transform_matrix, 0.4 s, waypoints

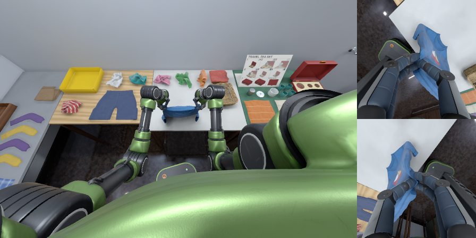R 481 -269 1075, 0 0 -100, -91 -41 0, 0, tips 0 -9 145, 12 2 146, -12 2 146. L 541 -43 1075, 0 0 -100, 57 -83 0, 0, tips 0 9 145, 12 -1 146, -12 -2 146. Base. Camera 93 -18 1790, 42 -12 -90, -27 -96 0
right matrix: 0.414 -0.910 0.001 0.481 -0.910 -0.414 0.002 -0.269 -0.001 -0.001 -1.000 1.075; gripper: 0.000; thumb: 0.000 -0.009 0.145; index: 0.012 0.002 0.146; middle: -0.012 0.002 0.146
left matrix: 0.825 0.565 0.001 0.541 0.565 -0.825 0.001 -0.043 0.001 -0.001 -1.000 1.075; gripper: 0.000; thumb: 0.000 0.009 0.145; index: 0.012 -0.001 0.146; middle: -0.012 -0.002 0.146
base: 0.000 0.000 0.000

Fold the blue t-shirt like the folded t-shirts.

right matrix: 0.415 -0.910 -0.003 0.471 -0.910 -0.415 0.002 -0.274 -0.003 0.002 -1.000 1.130; thumb: 0.000 0.017 0.129; index: 0.012 -0.019 0.134; middle: -0.012 -0.017 0.134
left matrix: 0.825 0.565 -0.001 0.530 0.565 -0.825 0.002 -0.049 0.000 -0.002 -1.000 1.130; thumb: 0.000 -0.019 0.129; index: 0.012 0.019 0.134; middle: -0.012 0.017 0.135
